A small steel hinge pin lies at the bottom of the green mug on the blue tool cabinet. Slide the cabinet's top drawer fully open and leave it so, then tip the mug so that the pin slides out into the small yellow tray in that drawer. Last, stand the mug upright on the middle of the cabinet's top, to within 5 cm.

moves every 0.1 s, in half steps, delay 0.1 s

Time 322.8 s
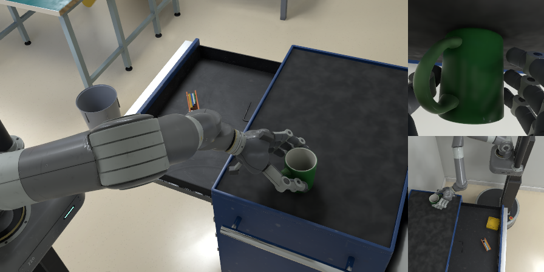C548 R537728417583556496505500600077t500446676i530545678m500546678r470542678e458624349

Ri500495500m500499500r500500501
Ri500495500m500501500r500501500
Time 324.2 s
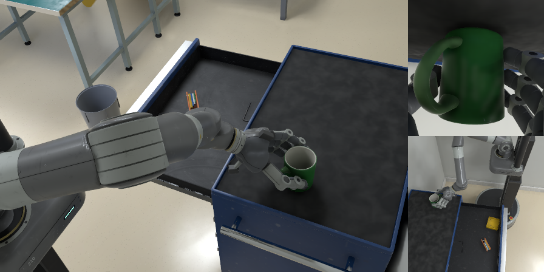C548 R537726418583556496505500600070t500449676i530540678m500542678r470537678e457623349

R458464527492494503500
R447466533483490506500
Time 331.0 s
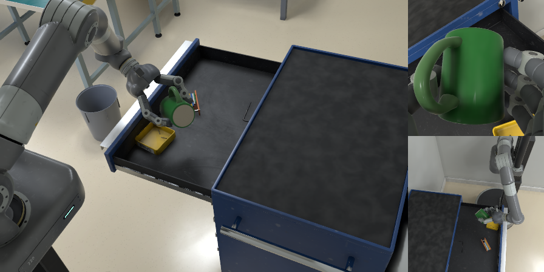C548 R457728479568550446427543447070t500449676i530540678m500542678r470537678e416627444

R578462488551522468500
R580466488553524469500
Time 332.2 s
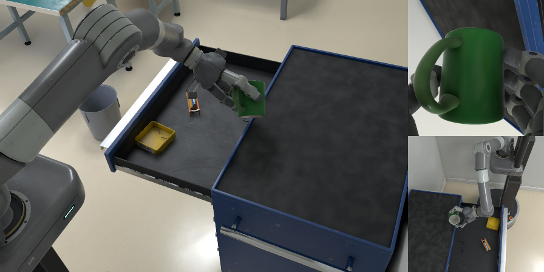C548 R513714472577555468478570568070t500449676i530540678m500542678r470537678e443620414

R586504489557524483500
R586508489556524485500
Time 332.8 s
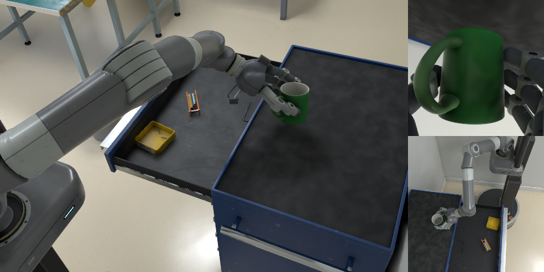C548 R543717468580556480512517598070t500449676i530540678m500542678r470537678e456632400

R590528492519508494500e519562494
R576528492510502497500e516558500
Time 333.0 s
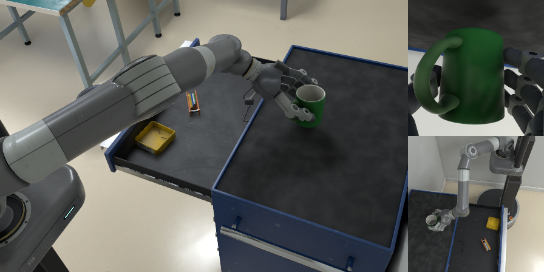C548 R554720466581556482518505598070t500449676i530540678m500542678r470537678e459638398

R557528493
R535524494500498498500
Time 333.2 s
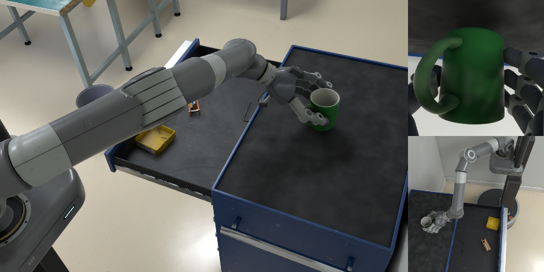C548 R563723465581556483520500598070t500449676i530540678m500542678r470537678e460645399

R518518500
R506512503
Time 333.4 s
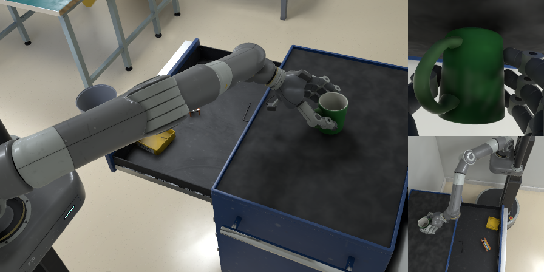C548 R568726464581556484520500598070t500449676i530540678m500542678r470537678e461649399

R500508500
hold
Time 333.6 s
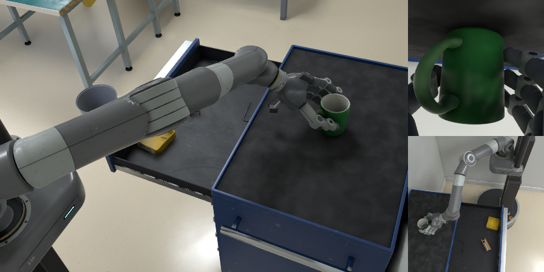C548 R569727465581556484520500598070t500449676i530540678m500542678r470537678e461651400

hold
R498500502
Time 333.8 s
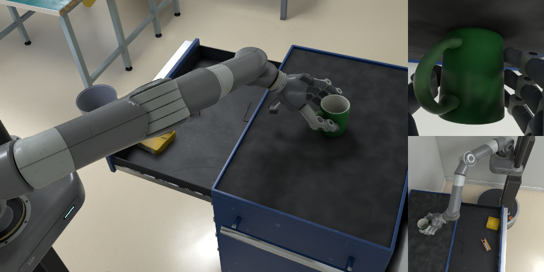C548 R569728464582556484520500598070t500449676i530540678m500542678r470537678e461651400

hold
Rt500524496i500487498m500486498r500487497
R498502500t500508499i500495499m500495499r500495499
R500504500t500499500i500501500m500501500r500501500
Rt500498500i500502500m500502500r500502500
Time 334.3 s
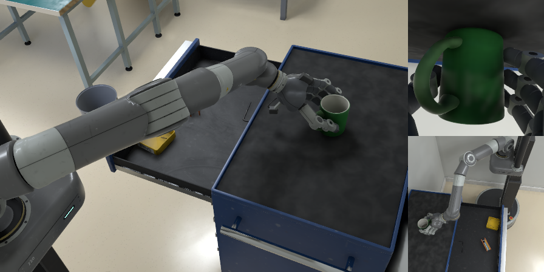C548 R568728465582556484519500598071t500448676i530540678m500542678r470538678e461651400

Rt500498500i500504500m500504500r500504500
Rt500497500i500504500m500504500r500504500
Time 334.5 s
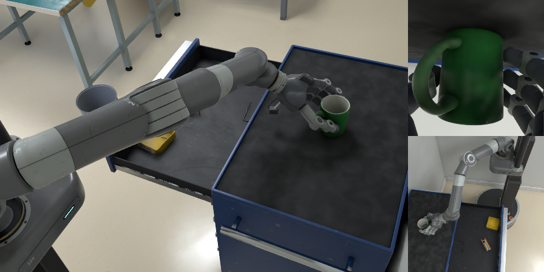C548 R569728464582556484519500598074t500446676i530541678m500544678r470539678e461651400

R496500499t500489500i500516500m500514500r500518500
R486496502t500481500i500523500m500520500r500525500
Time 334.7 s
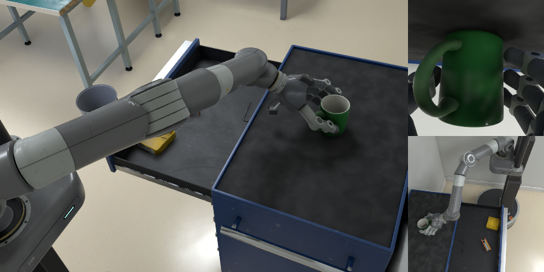C548 R568729465581556484519500598078t500445676i530543678m500546678r470541678e461652400

R473492505t500484500i500521500m500519500r500523500
R459486507t500492500
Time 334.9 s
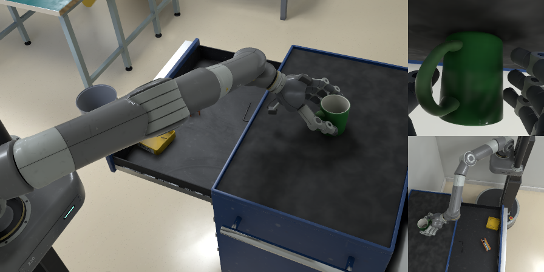C548 R567728465581556484519500598097t500436676i530556678m500557679r470555679e461651400

R446480509t500499500
R434470512e493456491
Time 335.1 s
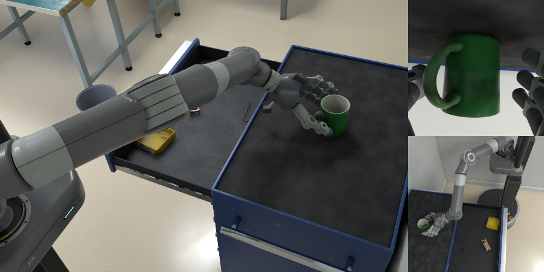C548 R563727466582556484519500598115t500428676i530566678m500566679r470566679e461647400

R426462512t500501500
R428456511
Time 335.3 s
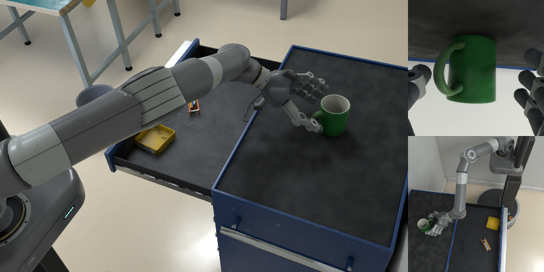C548 R556724467582555484519500598115t500430676i530567678m500568678r470568679e460642399

R436454510
R448462509
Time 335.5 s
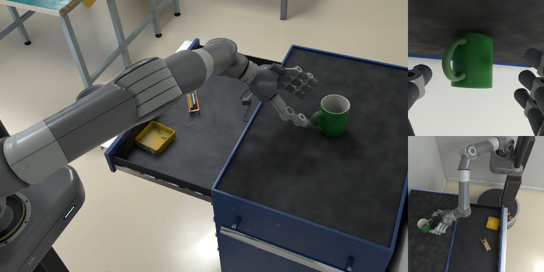C548 R547719469582555485519500598114t500430676i530568678m500568678r470568679e458636398

R463472507
R481484504
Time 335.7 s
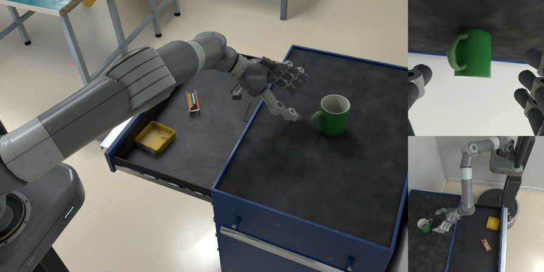C548 R541715470582555485519500598114t500430676i530568678m500568678r470568679e456631398

R494494501
hold
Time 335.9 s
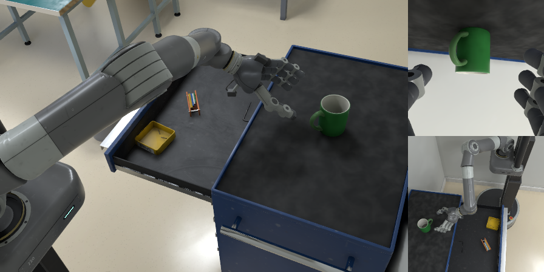C548 R539713470582556484519500598114t500430676i530568678m500568678r470568679e455628398

hold
hold
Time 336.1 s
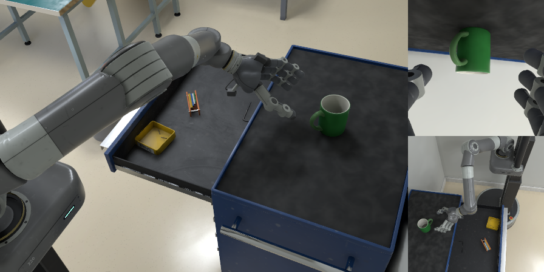C548 R539713470582556484519500598114t500430676i530568678m500568678r470568679e455628399

hold
hold
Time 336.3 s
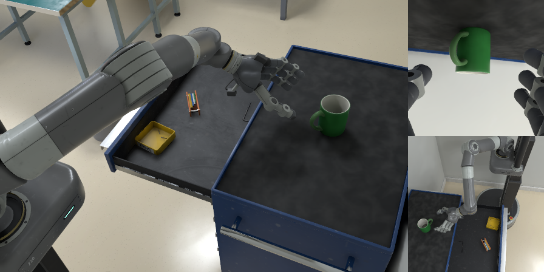C548 R539713470581556484519500598114t500430676i530568678m500568678r470568679e455628399

hold
hold
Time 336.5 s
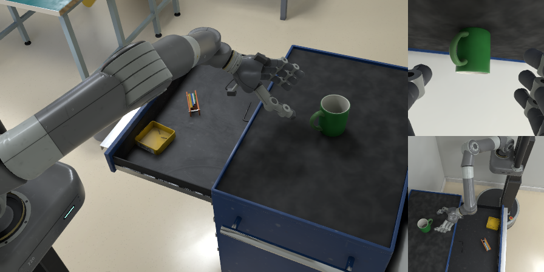C548 R539713470581556484519500598114t500430676i530568678m500568678r470568679e455628399

hold
hold
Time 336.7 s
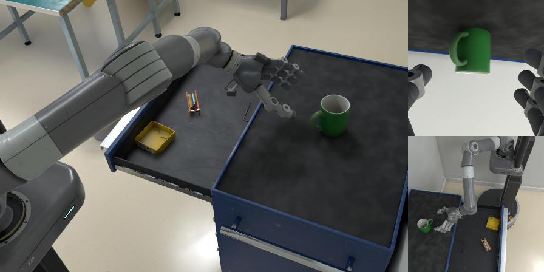C548 R539713470581556484519500598114t500430676i530568678m500568678r470568679e455628399

hold
hold
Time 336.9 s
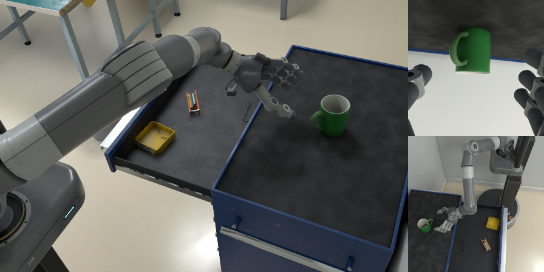C548 R539713470581556484519500598114t500430676i530568678m500568678r470568679e455628399

done
